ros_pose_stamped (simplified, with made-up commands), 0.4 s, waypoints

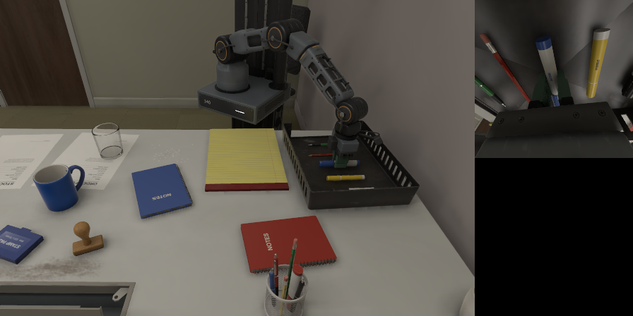R 250 566 27, 0 0 -100, 79 61 0, 15. Camera 1138 759 629, -68 -46 -57, -56 83 0
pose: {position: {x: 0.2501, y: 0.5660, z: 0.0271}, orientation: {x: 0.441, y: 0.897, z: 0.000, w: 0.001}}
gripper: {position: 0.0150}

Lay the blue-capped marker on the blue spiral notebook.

pose: {position: {x: 0.2585, y: 0.5574, z: 0.1083}, orientation: {x: 0.441, y: 0.898, z: -0.001, w: 0.005}}
gripper: {position: 0.0015}
